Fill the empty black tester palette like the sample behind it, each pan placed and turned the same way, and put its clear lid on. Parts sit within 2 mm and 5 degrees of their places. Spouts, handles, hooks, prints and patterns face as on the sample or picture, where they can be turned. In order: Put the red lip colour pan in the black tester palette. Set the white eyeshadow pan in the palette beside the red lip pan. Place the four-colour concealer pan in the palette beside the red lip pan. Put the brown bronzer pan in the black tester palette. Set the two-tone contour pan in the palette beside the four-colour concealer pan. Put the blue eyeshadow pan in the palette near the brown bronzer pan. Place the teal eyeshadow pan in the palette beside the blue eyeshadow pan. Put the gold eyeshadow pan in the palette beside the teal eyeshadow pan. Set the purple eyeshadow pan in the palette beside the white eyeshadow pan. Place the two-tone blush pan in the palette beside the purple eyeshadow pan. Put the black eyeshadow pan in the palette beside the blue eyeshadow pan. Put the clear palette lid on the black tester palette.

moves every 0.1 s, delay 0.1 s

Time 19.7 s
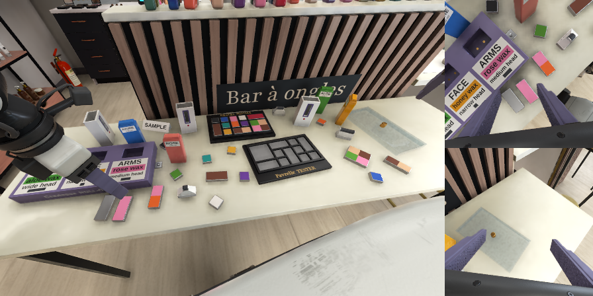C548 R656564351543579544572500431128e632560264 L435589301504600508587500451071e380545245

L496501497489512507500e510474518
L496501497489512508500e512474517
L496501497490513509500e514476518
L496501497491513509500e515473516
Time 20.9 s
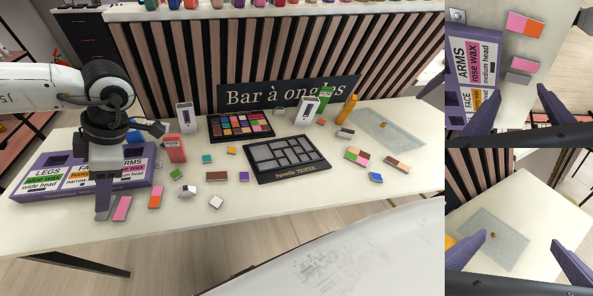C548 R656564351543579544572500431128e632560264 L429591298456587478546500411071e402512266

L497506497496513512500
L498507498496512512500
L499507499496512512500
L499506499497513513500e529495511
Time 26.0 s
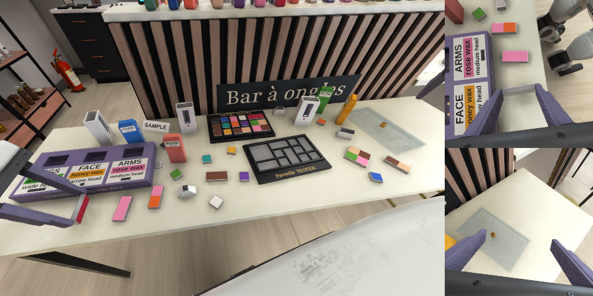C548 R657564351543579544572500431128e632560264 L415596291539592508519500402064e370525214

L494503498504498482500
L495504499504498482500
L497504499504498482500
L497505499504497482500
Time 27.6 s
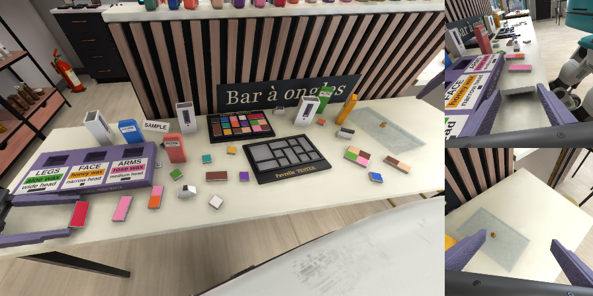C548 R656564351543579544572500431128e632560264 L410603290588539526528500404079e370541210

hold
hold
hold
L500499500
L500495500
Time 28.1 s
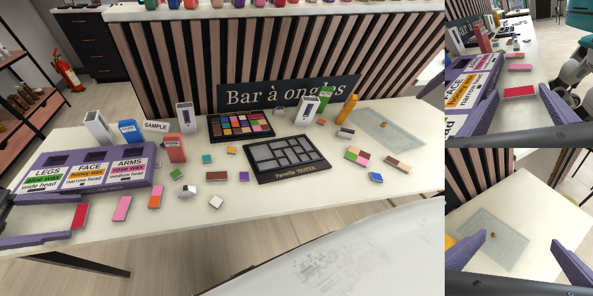C548 R656564351543579544572500431128e632560264 L411604290588539526528500404079e370541210

L500490500
L500484500
L499480500
L499482500
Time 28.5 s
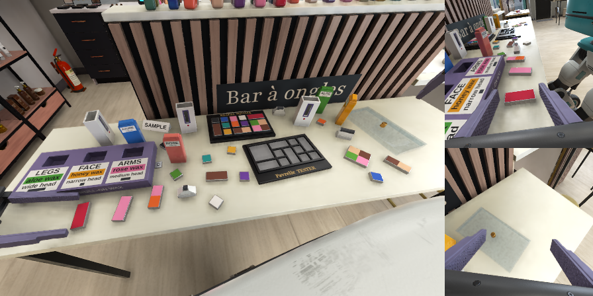C548 R656564351543579544572500431128e632560264 L411599290588539526528500404079e369540208

L500485500
hold
L500498500
L500500500
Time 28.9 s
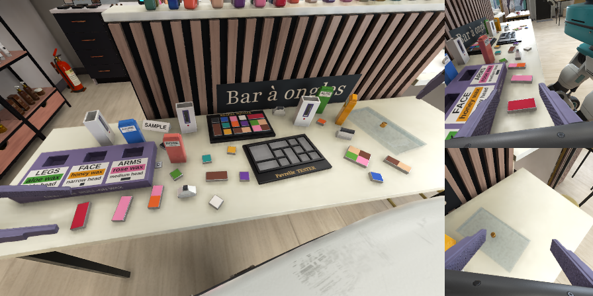C548 R656564351543579544572500431128e632560264 L410593290588539526529500404079e369538206

hold
L500500500500499500462
L500500500500497501500
L500500500499494503500
L501500501499490505500
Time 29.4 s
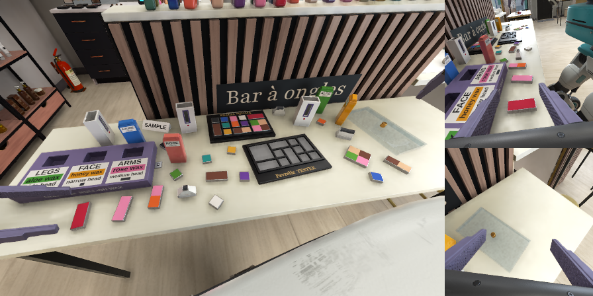C548 R656564351543579544572500431128e632560264 L411593290588540528530500405079e369538204

L501500501498487505500
L501500501497485506500
L501501501497484506500
L501501501496484506500
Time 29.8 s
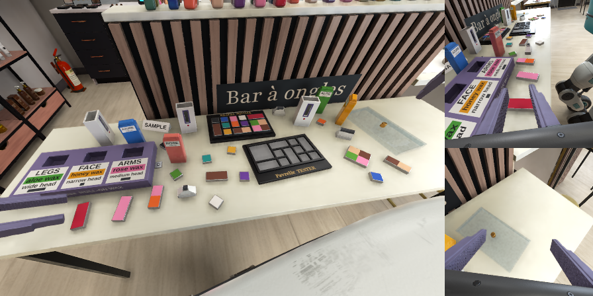C548 R657564351543579544572500431128e632560264 L411593290578547542547500412041e371537193

L501500501496484506500
L501500502496484506500
L501501501495484505500
L500501501495484505500
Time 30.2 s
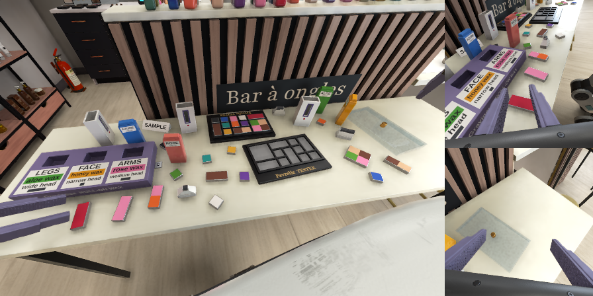C548 R656564351543579544572500431128e632560264 L412593291561557556568500426041e374536181

L500501501495483505500
L501501501494483504500
L500501502494484503500
L499501502493483503500
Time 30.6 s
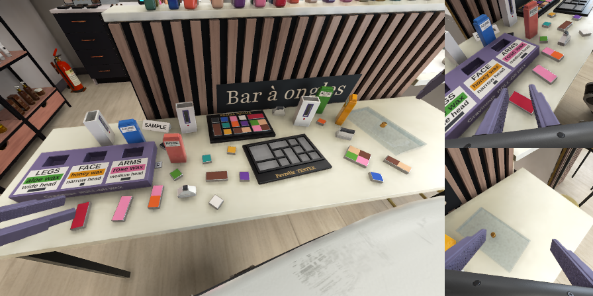C548 R656564351543579544572500431128e632560264 L412594291541565564584500445041e376536176

L499501501493483503500
L500501501494483503500
L499501501494483502500
L499501502493483502500
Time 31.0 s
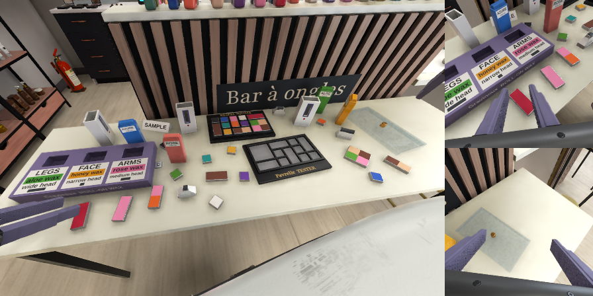C548 R656564351543579544572500431128e632560264 L412594292522573565595500467041e375535177

L498501502493483502500
L498501501493483501500
L499501501493483500500
Re500500500 L499502501493483500500e494495532
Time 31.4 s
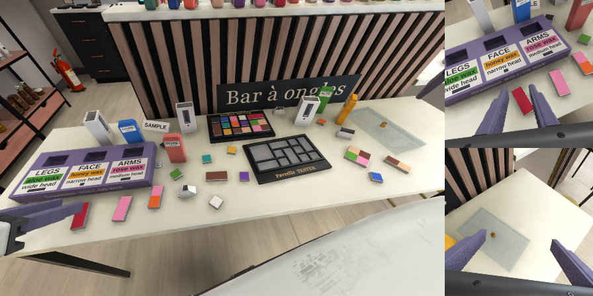C548 R656564351543579544572500431128e632560264 L412594292504580560600500492041e372535187

L499502500493484499500
L498501500494485499500
L499502500494486499500
L499502500496489499500
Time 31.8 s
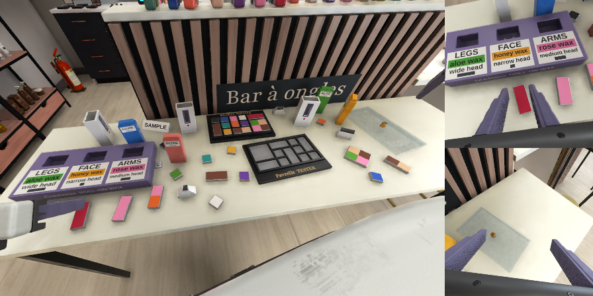C548 R656564351543579544572500431128e632560264 L411595293492586551599500516041e370534200

L499501500497493499500
L500501500498497500500
hold
L500500500
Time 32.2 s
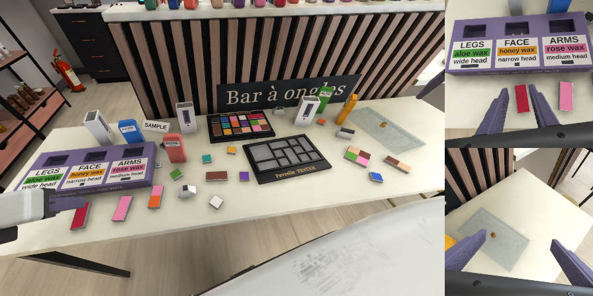C548 R656564351543579544572500431128e632560264 L411595293487588545596500528041e369533207

hold
L500501500
L502508500
L503515499500500499500
L502516499
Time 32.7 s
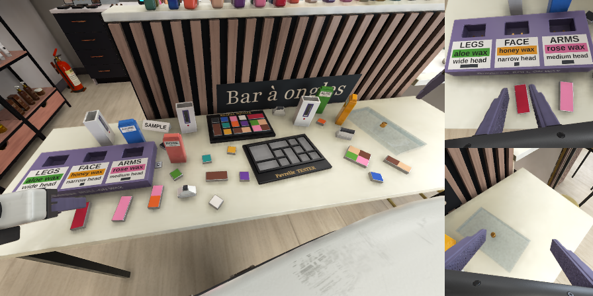C548 R656564351543579544572500431128e632560264 L411597293487588545596500528041e369533208

L500514499
L500510500
L500506500
L500503500
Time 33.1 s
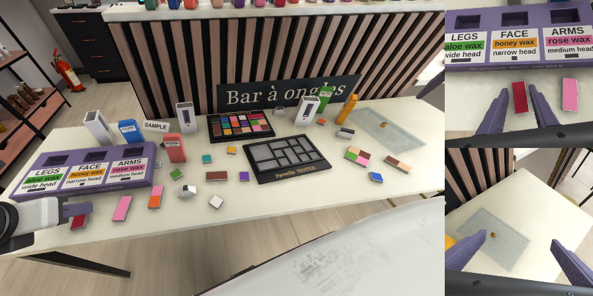C548 R656564351543579544572500431128e632560264 L412603292487588545596500528041e369535208

hold
hold
L500500500500500500483
hold
hold
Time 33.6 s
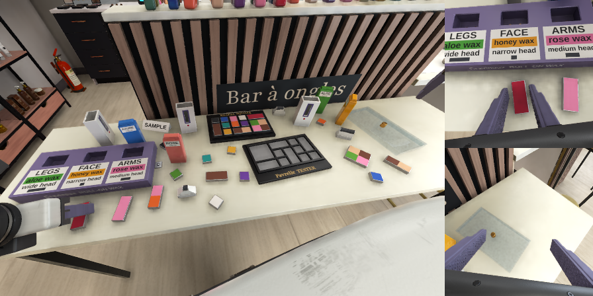C548 R656564351543579544572500431128e632560264 L412604292487588545596500528041e369536208

hold
hold
hold
L501493500500501500500
L502486501500502500500
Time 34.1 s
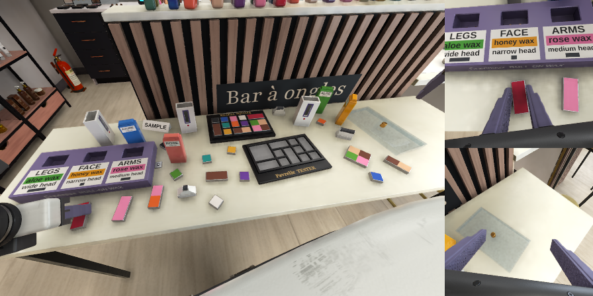C548 R656564351543579544572500431128e632560264 L412604292487588545596500527028e369536208

L509477503500506500500
L519471505500511500500
L532473509500515501500e501487521
L542479512500517500500e504484532
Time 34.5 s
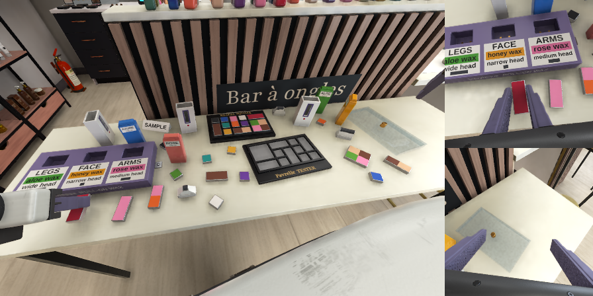C548 R656564351543579544572500431128e632560264 L418593294493588547599500516028e369533209

L548486514500518500500
L551492515500518500500
L552496515500517499500
L552499514500517499500
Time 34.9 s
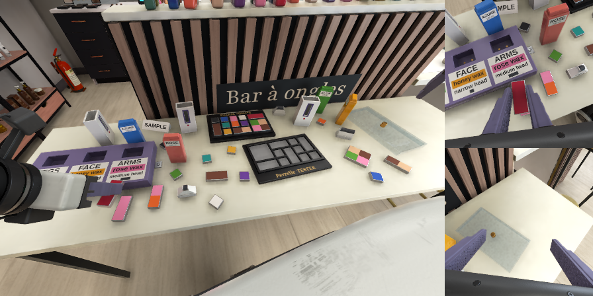C548 R656563351543579544572500431128e632560264 L439587301505588547599501489028e372527226

L551500514500518499500
L551500514500518499500e521497540
L551500514501517499500e525495539
L551499514501517499500
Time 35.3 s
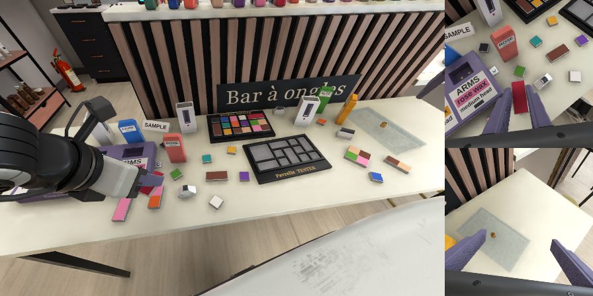C548 R656564351543579544572500431128e632560264 L462587307517589543593500463028e380526246

L551499514500518499500
L551500514500518500500
L551500513501517500500
L551499513501517499500
